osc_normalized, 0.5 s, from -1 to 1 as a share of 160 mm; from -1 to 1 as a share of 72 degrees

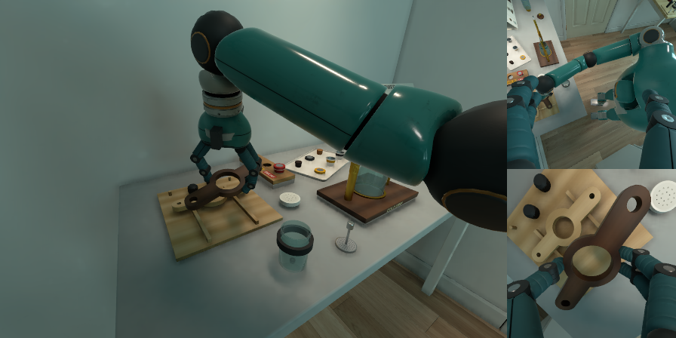R 574 -17 864, 27 0 -96, -34 -94 -9, 64, tips 0 -41 145, 12 39 147, -12 41 147. L 380 85 1381, -16 -67 -72, -98 5 17, 126, tips 0 75 145, 12 -74 147, -12 -74 147. Base. Head -9 24. Camera 199 -14 1052, 90 -14 -41, -15 -99 0

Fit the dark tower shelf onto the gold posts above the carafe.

[0.036, -0.040, 0.184, -0.017, -0.217, 0.168, 0.22, 0.000, 0.000, 0.000, 0.000, 0.000, 0.000, 0.000, 0.000, 0.000, 0.000, 0.000, 0.000, 0.000, 0.000, 0.000, -1.00, 0.000, 0.000, 0.000, 0.000, 0.000, 0.000, 0.000, 0.000, 0.000, 0.000, 0.000, 0.000, 0.000, 0.000]
